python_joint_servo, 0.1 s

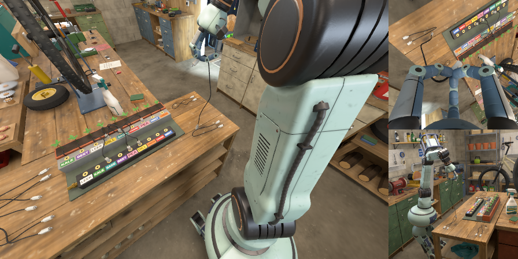R joints 33 5 73 26 95 -65, 423 -144 1301, 20 31 -93, 80 50 34, 1, tips 0 -9 132, 5 3 130, -9 6 132. Torso joints 267. Base. Camera 34 165 1510, 50 -37 -78, -60 -80 0
arm.servo_j([0.583, 0.092, 1.273, 0.459, 1.650, -1.131])
arm.gripper.move(0.001)
arm.move_thumb(0.000, -0.009, 0.132)
arm.move_index(0.005, 0.003, 0.130)
arm.move_middle(-0.009, 0.006, 0.132)
torso.move(0.267)
base.move(0.000, 0.000, 0.000)

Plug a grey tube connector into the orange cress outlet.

arm.servo_j([0.603, 0.080, 1.171, 0.491, 1.673, -1.024])
arm.gripper.move(0.000)
arm.move_thumb(0.000, 0.001, 0.124)
arm.move_index(-0.006, -0.004, 0.121)
arm.move_middle(0.005, -0.003, 0.120)
